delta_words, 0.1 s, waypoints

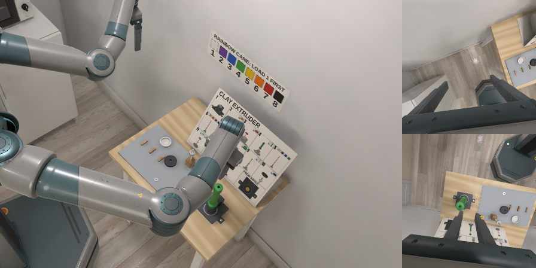R 215 1181 680, 0 100 0, -72 0 69, 36. L -152 1123 1270, 0 100 0, 52 0 -85, 128. Base. Camera 1434, 11 81 58, 99 -13 0

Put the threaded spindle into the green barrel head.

R left 26 down 12 away 61 ccw 50 L right 0 tipaway 0 B500500500
